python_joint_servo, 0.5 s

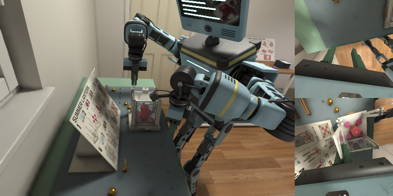R joints 140 22 -108 94 -62 83 -2, 475 -78 1120, 0 1 -100, -93 37 0, 2. L joints 119 52 -85 102 98 -101 2, 483 280 1092, 0 0 -100, -76 -65 0, 47. Torso joints 460. Base. Camera 827 648 1514, -45 -73 -51, -88 47 8
right.servo_j([2.447, 0.378, -1.888, 1.640, -1.086, 1.440, -0.037])
right.gripper.move(0.002)
left.servo_j([2.075, 0.903, -1.475, 1.778, 1.712, -1.766, 0.036])
left.gripper.move(0.047)
torso.move(0.460)
base.move(0.000, 0.000, 0.000)

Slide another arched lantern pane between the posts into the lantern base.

right.servo_j([2.311, 0.371, -1.989, 1.716, -1.228, 1.264, 0.026])
right.gripper.move(0.000)
left.servo_j([2.071, 0.902, -1.477, 1.777, 1.711, -1.763, 0.035])
torso.move(0.461)
